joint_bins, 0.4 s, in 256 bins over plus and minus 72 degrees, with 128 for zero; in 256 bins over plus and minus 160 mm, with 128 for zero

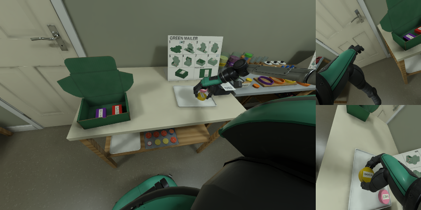R joints 59 104 -75 94 137 -50 -74, 379 -515 68, 0 0 -100, 74 67 0, 45, tips 15 14 124, 24 73 125, 6 75 125, -10 40 60, -21 41 54. L joints -12 56 34 131 70 -70 11, 433 328 172, 13 -16 -98, -97 19 -17, 96, tips 16 36 106, 21 -130 107, 4 -130 108, -13 -131 105, -31 -125 83. Torso joints 234. Base. Head -30 42. Camera 130 -42 483, 55 -37 -75, -50 -87 7

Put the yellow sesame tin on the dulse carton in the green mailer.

128 130 144 147 114 127 155 80 129 129 128 128 128 128 128 128 128 128 129 126 127 128 126 128 128 128 128 128 128 128 255 128 128 128 128 128 128 128 128 128 128 128 128 128 128 128 128 128 128 128 128 128
